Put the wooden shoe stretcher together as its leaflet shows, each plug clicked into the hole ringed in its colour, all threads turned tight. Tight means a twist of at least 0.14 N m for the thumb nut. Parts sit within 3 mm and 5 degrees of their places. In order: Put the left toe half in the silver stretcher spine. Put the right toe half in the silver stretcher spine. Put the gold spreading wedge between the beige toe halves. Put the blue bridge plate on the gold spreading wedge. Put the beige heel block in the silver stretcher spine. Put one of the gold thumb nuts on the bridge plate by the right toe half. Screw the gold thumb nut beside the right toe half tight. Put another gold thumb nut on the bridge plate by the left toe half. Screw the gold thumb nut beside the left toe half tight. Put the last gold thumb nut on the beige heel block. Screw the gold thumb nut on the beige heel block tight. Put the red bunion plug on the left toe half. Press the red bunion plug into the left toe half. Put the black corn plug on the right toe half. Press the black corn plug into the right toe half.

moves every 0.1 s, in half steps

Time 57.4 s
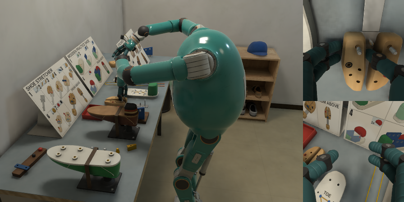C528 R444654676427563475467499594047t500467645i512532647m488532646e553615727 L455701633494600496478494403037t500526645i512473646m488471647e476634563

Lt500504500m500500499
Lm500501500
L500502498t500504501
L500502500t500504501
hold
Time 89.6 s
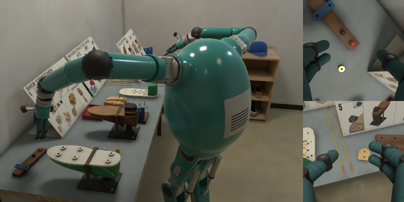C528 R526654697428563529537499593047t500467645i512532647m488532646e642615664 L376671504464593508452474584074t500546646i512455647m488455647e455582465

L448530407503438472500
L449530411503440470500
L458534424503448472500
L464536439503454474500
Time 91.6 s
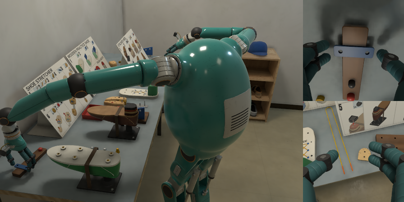C528 R526654697428563529537499593047t500467645i512532647m488532646e642615664 L362701485501600499406501534074t500546646i512455647m488455647e430613493

L500510500
hold
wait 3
L500498500
L500496498
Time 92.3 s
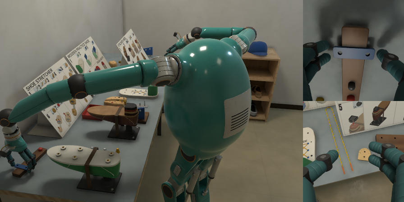C528 R526654697428563529537499593047t500467645i512532647m488532646e642615664 L362701484501600499406501534074t500546646i512455647m488455647e430614494

hold
hold
Li500501500m500501500
Lt500491500i500509500m500509500
Lt500488500i500512500m500512500
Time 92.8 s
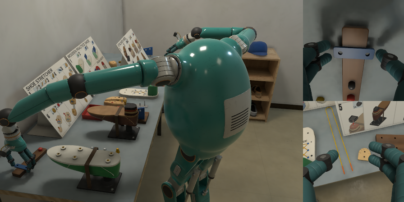C528 R526654697428563529537499593047t500467645i512532647m488532646e642615664 L362701484501600499406501533066t500542646i512459647m488459647e430614493

Lt500493500i500506500m500506500
hold
Lt500495499i500502500m500505500
hold
Lt500493499i500505499m500507499
Lt500493499
Lm500507499
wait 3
L500498500
L500494500
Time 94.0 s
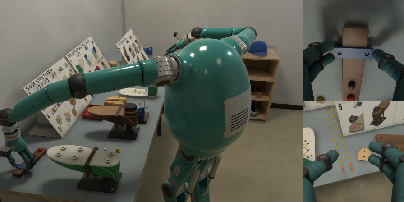C528 R526654697428563529537499593047t500467645i512532647m488532646e642615664 L362701484501600499406501534060t500539646i512463646m488461647e430614493

L500484500
L500474500
L500470500t500493499i500505500m500507499
L502472498t500494500i500506500m500506500
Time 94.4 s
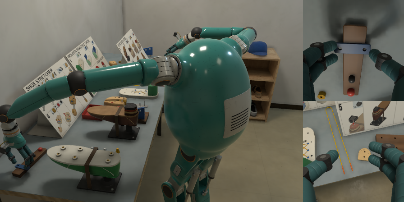C528 R526654697428563529537499593047t500467645i512532647m488532646e642615664 L362696484501600499406501534048t500533645i512467646m488468646e431610492

L502480498t500501501i500500501m500499501
L500492500
hold
Lt500502500
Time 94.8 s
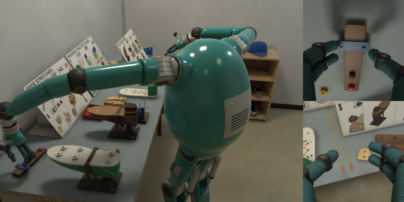C528 R526654697428563529537499593047t500467645i512532647m488532646e642615664 L362694484501600499406501534049t500533646i512468647m488467647e431608491

Lt500502500i500498500m500498500
L500486500t500510500i500490500m500490500
L500472502t500513500i500487500m500488500
L500466502
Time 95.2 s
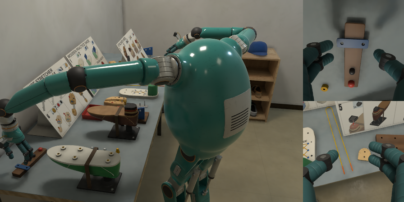C528 R526654697428563529537499593047t500467645i512532647m488532646e642615664 L362690484501600499406501534068t500543646i512458647m488458647e432606490

L502472502
L500482500
L500492500
Lm500499500
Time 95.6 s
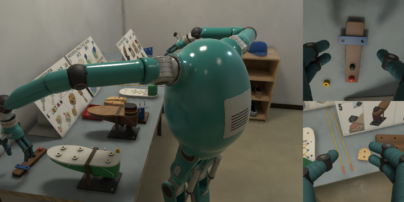C528 R526654697428563529537499593047t500467645i512532647m488532646e642615664 L362687484501600499406501534074t500547646i512455647m488455647e432603489

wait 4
L498500502500502500500
hold
hold
hold
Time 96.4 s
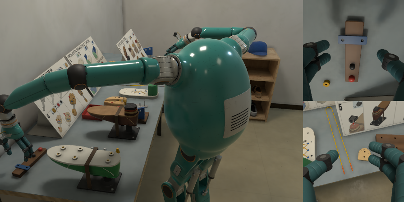C528 R526654697428563529537499593047t500467645i512532647m488532646e642615664 L362686485501600499406501534075t500547646i512455647m488455647e432603490

L502520500502498500500
L504540498
L502552498500498498500
L500552498
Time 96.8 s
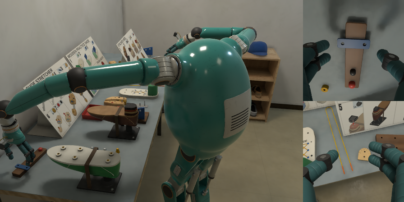C528 R526654697428563529537499593047t500467645i512532647m488532646e642615664 L363693484501600500406501533075t500547646i512455647m488455647e431608491

L500548502
L500536500
L500520500
hold
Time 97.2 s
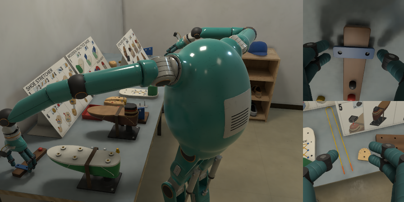C528 R526654697428563529537499593047t500467645i512532647m488532646e642615664 L363701484502600500406502533075t500547646i512455647m488455647e430615493

hold
hold
L500502500t500492500i500508500m500508500
L500504500t500488500i500512500m500512500
Lt500489500
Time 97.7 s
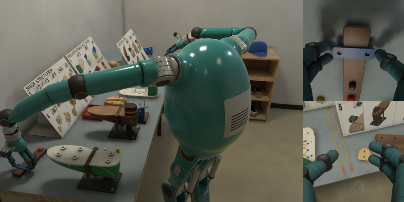C528 R526654697428563529537499593047t500467645i512532647m488532646e642615664 L363702484502600500406502533063t500541646i512460647m488460647e430615493

Lt500498500i500501500m500501500
Lt500495499i500502499m500503499
Li500503499
Lt500492499i500506499m500506499
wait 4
L500496500
L500494500
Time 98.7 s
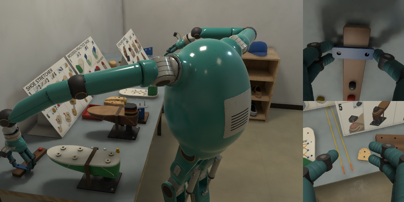C528 R526654697428563529537499593047t500467645i512532647m488532646e642615664 L363701484502600500406502533061t500539646i512461646m488461646e430615493

L500490500
L500486500
L500482500
L500478500
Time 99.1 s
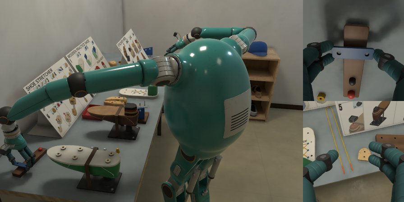C528 R526654697428563529537499593047t500467645i512532647m488532646e642615664 L363698484502600500406502533061t500539646i512461646m488461646e431612492

L502476500
L502476500
L500484500
hold
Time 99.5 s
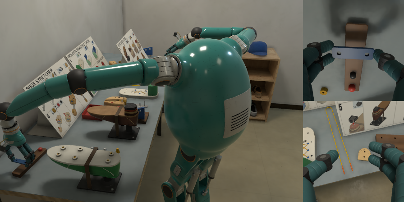C528 R526654697428563529537499593047t500467645i512532647m488532646e642615664 L363694484502600500406502533061t500539646i512461646m488461646e431608491

hold
L500500500
L500496500
L500472500500506500500
L502442502500512500500
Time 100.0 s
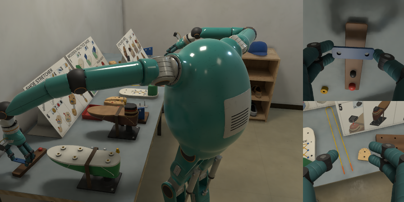C528 R526654697428563529537499593047t500467645i512532647m488532646e642615664 L363692485502600500406502535061t500539646i512461646m488461646e431607491

L509418511500516500500
L519408524502518500500
L532414543502520500500
L544430562500522498500
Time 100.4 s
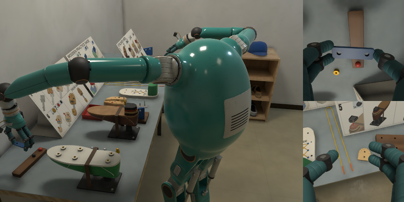C528 R526654697428563529537499593047t500467645i512532647m488532646e642615664 L367674490501600500412501547061t500539646i512462646m488461646e437593483

L552450577500522498500
L557464585502522498500
L561474586502522498500
L561480588502522498500
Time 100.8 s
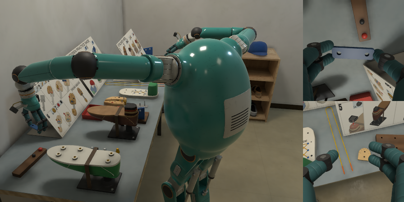C528 R526654697428563529537499593047t500467645i512532647m488532646e642615664 L377666505501600500419501559061t500539646i512462646m488461646e443587476

L561486590502522498500
L561490590500522498500
L561492590500522498500
L561492592502522498500
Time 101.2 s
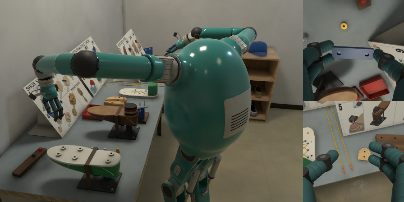C528 R526654697428563529537499593047t500467645i512532647m488532646e642615664 L392662526502600500432501573061t500539646i512462646m488461646e444586476

L561494590502522498500
L563496590502522498500
L563498592502522498500
L561498592500520498500e476500545
